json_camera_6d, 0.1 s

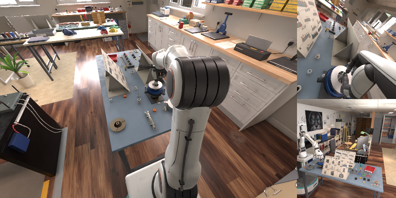R 58 -126 883, 1 70 71, 8 -71 70, 4, tips 25 48 155, 25 86 156, 9 62 105, -14 57 94, -30 56 85. Base. Head -22 45. Camera 689, 0 -71 -71
{"arm": {"position": [0.058, -0.126, 0.883], "rotation": [-0.997, -0.051, 0.060, 0.078, -0.708, 0.702], "gripper": 0.004, "thumb": [0.025, 0.048, 0.155], "index": [0.025, 0.086, 0.156], "middle": [0.009, 0.062, 0.105], "ring": [-0.014, 0.057, 0.094], "little": [-0.030, 0.056, 0.085]}, "base": [0.000, 0.000, 0.000], "head": [-0.384, 0.782]}

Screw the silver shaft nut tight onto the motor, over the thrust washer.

{"arm": {"position": [0.058, -0.126, 0.883], "rotation": [-0.997, -0.053, 0.060, 0.079, -0.708, 0.702], "gripper": 0.000, "thumb": [0.025, 0.053, 0.155], "index": [0.026, 0.081, 0.156], "middle": [0.008, 0.062, 0.105], "ring": [-0.014, 0.057, 0.094], "little": [-0.030, 0.056, 0.084]}, "base": [0.000, 0.000, 0.000], "head": [-0.384, 0.782]}
